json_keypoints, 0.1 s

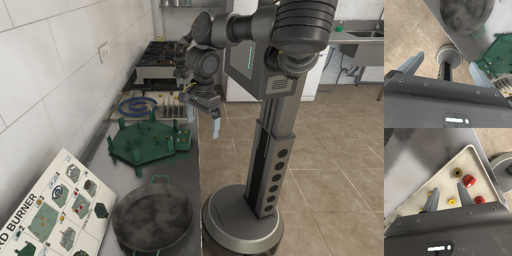R 234 -717 76, 0 0 -100, -73 68 0, 44. L 418 324 383, 0 0 -100, 38 -93 0, 110. Base. Camera 622 927 790, -23 -81 -54, -96 28 -1
{"right": {"points": [234.5, -716.7, 195.5, 257.5, -738.4, 75.4, 210.6, -694.8, 75.7]}, "left": {"points": [418.1, 324.1, 503.1, 442.3, 263.8, 383.0, 393.3, 384.2, 383.1]}, "base": [0.0, 0.0, 0.000]}

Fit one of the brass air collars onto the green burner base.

{"right": {"points": [228.5, -714.8, 195.3, 255.6, -731.0, 75.2, 200.5, -698.6, 75.5]}, "left": {"points": [417.9, 324.2, 503.0, 442.1, 263.9, 383.0, 393.2, 384.4, 383.0]}}
